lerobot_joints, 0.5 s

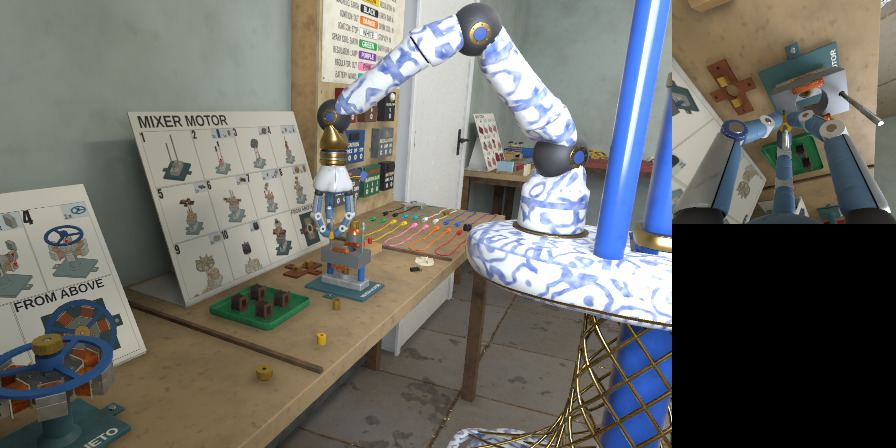R joints -49 39 -27 94 21 52 -115, 489 251 130, 0 0 -100, -63 78 0, 9, tips 0 -11 147, 11 6 147, -12 7 146. Torso joints 554. Base. Camera -37 1170 412, 47 -85 -25, -87 -49 3
{"j1.pos": -49.4, "j2.pos": 39.0, "j3.pos": -26.9, "j4.pos": 94.5, "j5.pos": 21.5, "j6.pos": 51.9, "j7.pos": -115.0, "grip.pos": 6, "thumb_x.pos": 0.0, "thumb_y.pos": -10.9, "thumb_z.pos": 146.6, "index_x.pos": 10.9, "index_y.pos": 6.2, "index_z.pos": 146.9, "middle_x.pos": -12.2, "middle_y.pos": 7.2, "middle_z.pos": 146.5, "t1.pos": 554.0, "forward.pos": 0.0, "left.pos": 0.0, "turn_left.pos": 0.0}

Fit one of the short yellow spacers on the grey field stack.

{"j1.pos": -49.6, "j2.pos": 41.3, "j3.pos": -27.1, "j4.pos": 95.2, "j5.pos": 23.6, "j6.pos": 49.3, "j7.pos": -116.6, "grip.pos": 7, "thumb_x.pos": 0.0, "thumb_y.pos": -11.9, "thumb_z.pos": 146.6, "index_x.pos": 12.0, "index_y.pos": 6.5, "index_z.pos": 146.8, "middle_x.pos": -13.3, "middle_y.pos": 7.9, "middle_z.pos": 146.4, "t1.pos": 554.2, "forward.pos": 0.0, "left.pos": 0.1, "turn_left.pos": 0.0}
